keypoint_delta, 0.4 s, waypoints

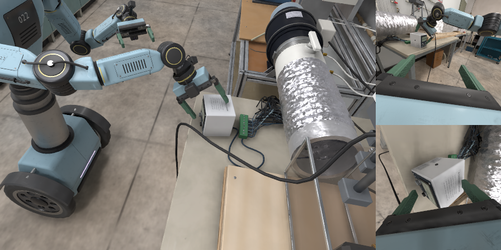R 107 549 596, 61 78 -16, 79 -61 4, 110. L -162 522 928, 36 7 -93, -93 8 -35, 110. Camera 1391, 5 73 68, 100 -7 0

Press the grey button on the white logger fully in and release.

R512508510500499501500499501 L500500500
